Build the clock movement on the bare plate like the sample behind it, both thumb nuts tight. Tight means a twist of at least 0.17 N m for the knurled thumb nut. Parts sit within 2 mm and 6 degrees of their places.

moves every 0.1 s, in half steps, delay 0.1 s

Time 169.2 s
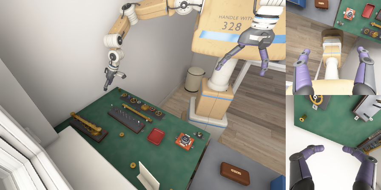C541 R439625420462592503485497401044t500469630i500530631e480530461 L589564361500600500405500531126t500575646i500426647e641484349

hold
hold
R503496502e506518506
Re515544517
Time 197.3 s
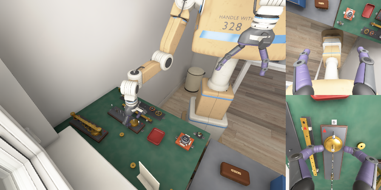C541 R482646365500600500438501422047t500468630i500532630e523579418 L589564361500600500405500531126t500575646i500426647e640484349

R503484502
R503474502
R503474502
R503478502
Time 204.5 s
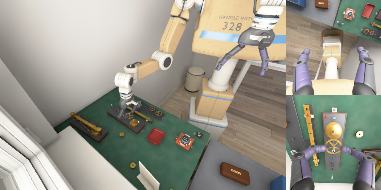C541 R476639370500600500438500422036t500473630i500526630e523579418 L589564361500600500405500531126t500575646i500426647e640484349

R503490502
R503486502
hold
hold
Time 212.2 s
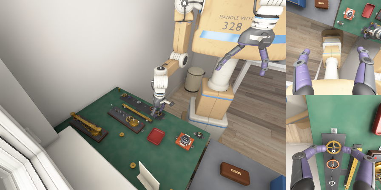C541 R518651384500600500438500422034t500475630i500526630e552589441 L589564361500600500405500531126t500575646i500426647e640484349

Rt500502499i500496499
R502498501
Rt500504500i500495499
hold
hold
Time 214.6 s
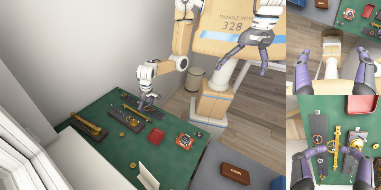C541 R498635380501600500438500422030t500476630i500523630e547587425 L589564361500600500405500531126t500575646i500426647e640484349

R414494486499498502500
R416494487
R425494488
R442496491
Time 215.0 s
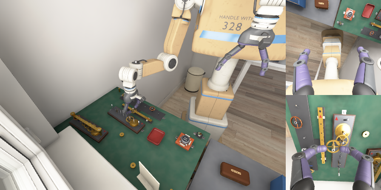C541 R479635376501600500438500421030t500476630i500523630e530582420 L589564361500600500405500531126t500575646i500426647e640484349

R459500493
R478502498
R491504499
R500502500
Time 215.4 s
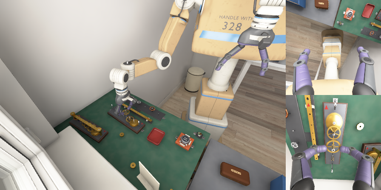C541 R470636374500600500438500421030t500476630i500523630e521578418 L589564361500600500405500531126t500575646i500426647e641484349

hold
hold
R503496502
R502496504
R504498505
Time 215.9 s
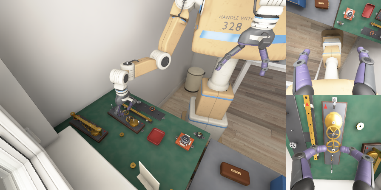C541 R470637374500600500438500421030t500476630i500523630e520578419 L589564361500600500405500531126t500575646i500426647e640484349

hold
R503500502
R503502502
R503502502
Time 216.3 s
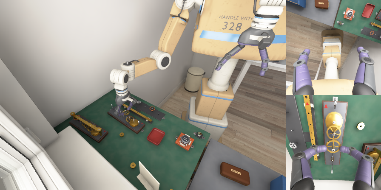C541 R470637375500600500439500421030t500476630i500523630e521578419 L589564361500600500405500531126t500575646i500426647e640484349

R502502501
R503504502
R503504502
R503506502
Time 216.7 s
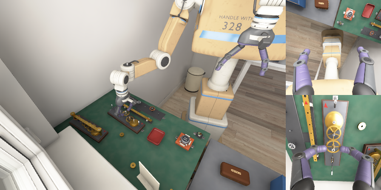C541 R470639375500600500439500421030t500476630i500523630e520578419 L589564361500600500405500531126t500575646i500426647e640484349

R503506502
R503506502
R503506502
R503506502
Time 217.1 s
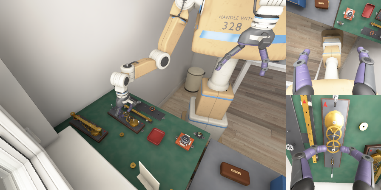C541 R470641375500600500439500421030t500476630i500523630e520578420 L589564361500600500405500531126t500575646i500426647e640484349

R503506502
R503508502
R504508500
R503506502
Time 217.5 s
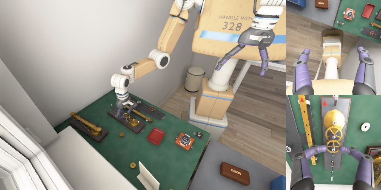C541 R470643375500600500439500421030t500476630i500523630e519578421 L589564361500600500405500531126t500575646i500426647e640484349

R503506502
R503506502
R503506502
R503506502
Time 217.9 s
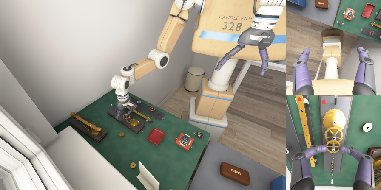C541 R470645375500600500439500421030t500476630i500523630e519578421 L589564361500600500405500531126t500575646i500426647e640484349

hold
R503496502
hold
hold
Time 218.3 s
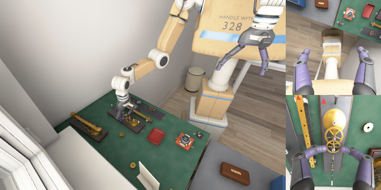C541 R470646375500600500439500421030t500476629i500523630e518578421 L589564361500600500405500531126t500575646i500426647e640484349

hold
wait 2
Rt500502500i500497499
R504496500t500501500i500499500
Rt500498500i500502500
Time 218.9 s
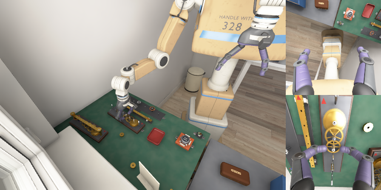C541 R470646375500600500439500421030t500476630i500523630e518578421 L589564361500600500405500531126t500575646i500426647e640484349

Rt500496500i500504500
Rt500495500i500505500
R502494501
hold
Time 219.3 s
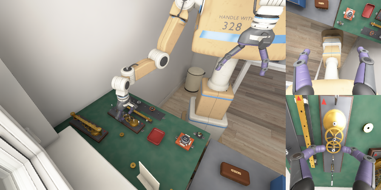C541 R471646375500600500439500421038t500472630i500527630e519578421 L589564361500600500405500531126t500575646i500426647e640484349

hold
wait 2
R503494502
R503488502
R502478504
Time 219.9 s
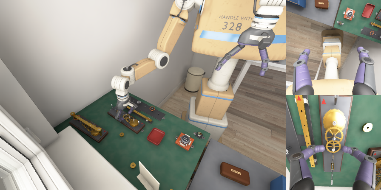C541 R470646375500600500439500421041t500471630i500528630e519578421 L589564361500600500405500531126t500575646i500426647e640484349

R501464513
R499460528
R497470550
R492482571
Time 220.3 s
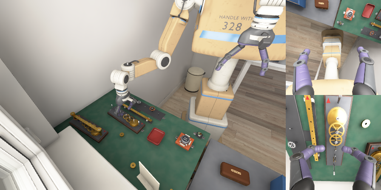C541 R470640378500600499439499421041t500471630i500528630e521579421 L589564361500600500405500531126t500575646i500426647e640484349

R492490587503500499500
R490494598
R489496600
R489496600
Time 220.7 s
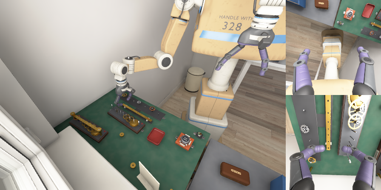C541 R467638398500600500438500421041t500471630i500528630e525583426 L589564361500600500405500531126t500575646i500426647e640484349

R489496600
R489500595
R491506584
R493514567502502501500
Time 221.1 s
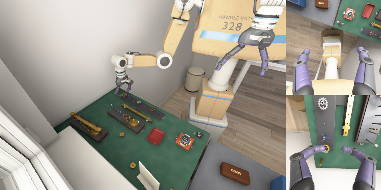C541 R463638419500600500438500421041t500471630i500528630e527584431 L589564361500600500405500531126t500575646i500426647e640484349

R495528544
R499538528
R501536513
R502528504500500500500
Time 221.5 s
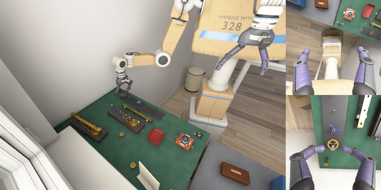C541 R462645427500600500438500422041t500471630i500528630e526585438 L589564361500600500405500531126t500575646i500426647e641484349

R503516499
R503508499
hold
hold
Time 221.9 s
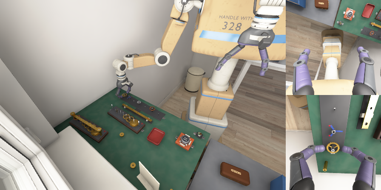C541 R462650427500600501438501422041t500471630i500528630e525585441 L589564361500600500405500531126t500575646i500426647e641484349

R503496502
hold
Rt500507500i500495500
R502498501
hold
Ri500496500
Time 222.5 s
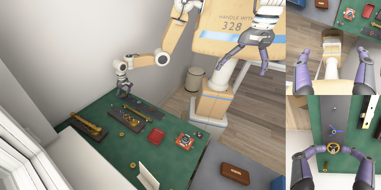C541 R462650427500600500438501422032t500476630i500525630e525585441 L589564361500600500405500531126t500575646i500426647e640484349

Rt500496500i500496500
R502496501t500497500i500500501
Rt500501499i500498499
Rt500503499i500496498
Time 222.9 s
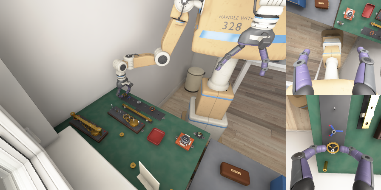C541 R462650427500600500438501422031t500474630i500522630e525585441 L589564361500600500405500531126t500575646i500426647e640484349

Rt500504499i500494498
hold
Rt500503499
hold
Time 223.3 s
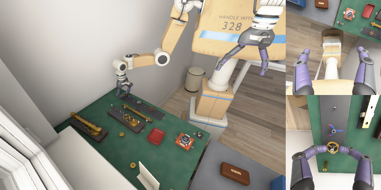C541 R462650428500600501438501422026t500477629i500520630e525585441 L589564361500600500405500531126t500575646i500426647e640484349

R503494502t500503500
R503488502
R502476501
R503458499
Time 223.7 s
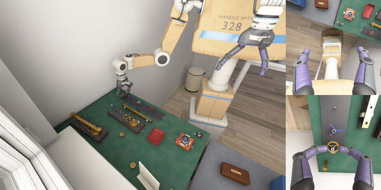C541 R462649428500600501438501422025t500478630i500520630e525585441 L589564361500600500405500531126t500575646i500426647e640484349

R505446496t500503499i500495499
R505442489
R503448476
R502464456
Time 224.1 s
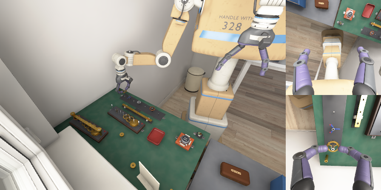C541 R462639426500600500438500422024t500478630i500519630e527585434 L589564361500600500405500531126t500575646i500426647e641484349

R505476437
R509488423
R509494411
R509498408
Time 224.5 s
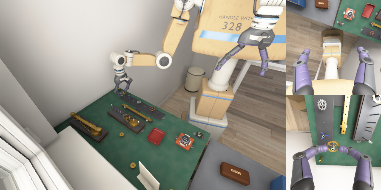C541 R463634413500600501438501422024t500478630i500519630e526583429 L589564361500600500405500531126t500575646i500426647e640484349

R508498410
R508496410497500501500
R506496416
R506496423t500504498
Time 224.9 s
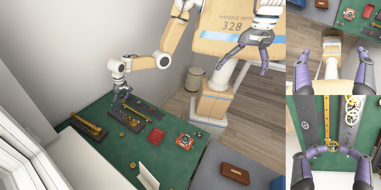C541 R464634396500600501438501422024t500478630i500519630e522581424 L589564361500600500405500531126t500575646i500426647e640484349

R507498438
R506500461
R504502479
R504504490
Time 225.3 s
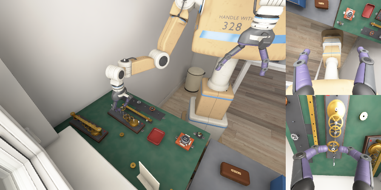C541 R465634380500600501438501422024t500478630i500519631e519578420 L589564361500600500405500531126t500575646i500426647e640484349

R503502499
hold
hold
hold
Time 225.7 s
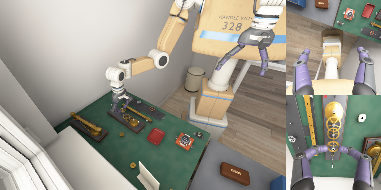C541 R466636378500600500438500422024t500478630i500519631e518577420 L589564361500600500405500531126t500575646i500426647e640484349

hold
R503496502
hold
R503498502
R503500502
R503502502
R502502501
R503502502
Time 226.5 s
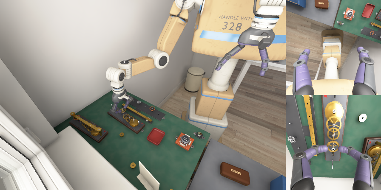C541 R466637378500600500438500422024t500478630i500519631e518578420 L589564361500600500405500531126t500575646i500426647e640484349

R503502502
R503504502
R503506502
R503506502
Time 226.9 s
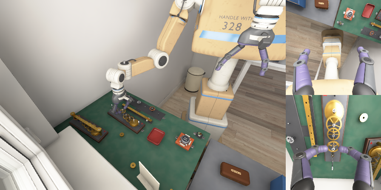C541 R465638378500600500438500422024t500478630i500519631e518578420 L589564361500600500405500531126t500575646i500426647e640484349

R503506502
R503506502
R503506502
R503508502
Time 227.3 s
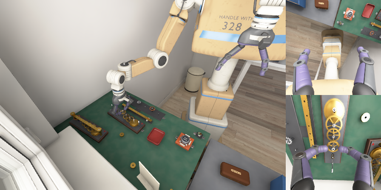C541 R465640378500600500438500422024t500479630i500519631e517577421 L589564361500600500405500531126t500575646i500426647e641484349

R503508502
R503506502
R503506502
R503506502
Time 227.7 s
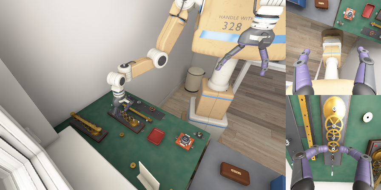C541 R465643378500600500438500422024t500479630i500519631e517577421 L589564361500600500405500531126t500575646i500426647e640484349

R503506502
R503506502
R503504502
hold
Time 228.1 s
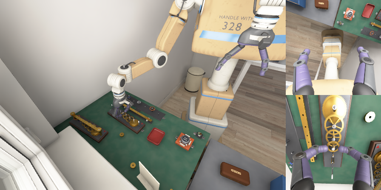C541 R465645378500600500438500422024t500479630i500519631e516577422 L589564361500600500405500531126t500575646i500426647e640484349

R503500502
hold
R502496501
hold
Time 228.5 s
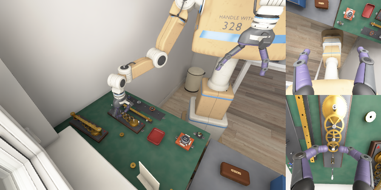C541 R465645378500600500438500422024t500479629i500519630e516577422 L589564361500600500405500531126t500575646i500426647e640484349

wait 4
R504496500t500503499i500496499
Rt500501500i500499500
Rt500499500i500501500
Rt500496500i500503500
Rt500495501i500505500
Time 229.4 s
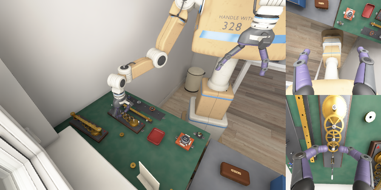C541 R465645378500600500438500422024t500478630i500519630e516577422 L589564361500600500405500531126t500575646i500426647e640484349

Rt500496500
Rt500499500i500503500
Ri500502500
hold
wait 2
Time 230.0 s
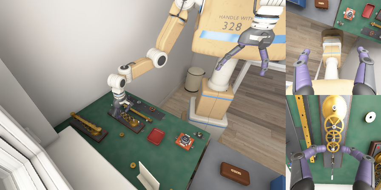C541 R466645378500600500438500422034t500474630i500525631e516577422 L589564361500600500405500531126t500575646i500426647e640484349

hold
R503494502
R503488502
R503482502
R509470508
R515460514
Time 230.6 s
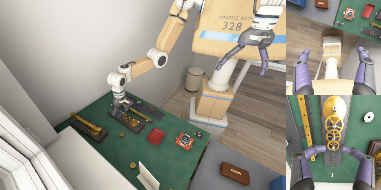C541 R466643379500600500438500422034t500474630i500525631e517577422 L589564361500600500405500531126t500575646i500426647e640484349

R527466529
R539476544500498500500
R549488557
R553494565
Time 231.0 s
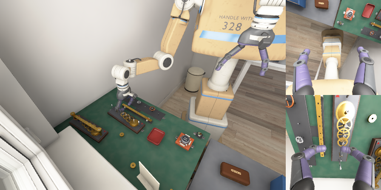C541 R470637384500600499438499421034t500474630i500525631e525582423 L589564361500600500405500531126t500575646i500426647e640484349

R556498569
R555500566
R551506561
R541512550
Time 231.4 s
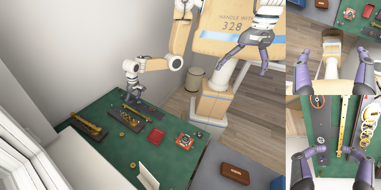C541 R481637399499600499439499421034t500474630i500525631e541587428 L589564361500600500405500531126t500575646i500426647e640484349

R530526536
R518538524
R510538511
R506534506
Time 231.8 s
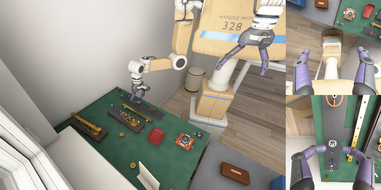C541 R488644407500600500438500421034t500474630i500525631e548588433 L589564361500600500405500531126t500575646i500426647e640484349

R503522502
R502510501
hold
R504498500
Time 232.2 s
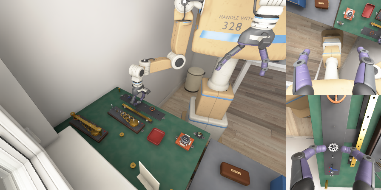C541 R488649407500600500439500421034t500474630i500525631e547589437 L589564361500600500405500531126t500575646i500426647e640484349

hold
R502498501
hold
Rt500506500i500495500
R502496501
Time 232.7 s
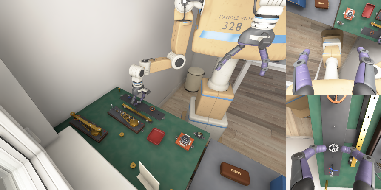C541 R488649407500600500439500421034t500475630i500525631e547589437 L589564361500600500405500531126t500575646i500426647e640484349

R500496500i500495500
Rt500502500i500495500
Ri500495500
Rt500502500i500495500
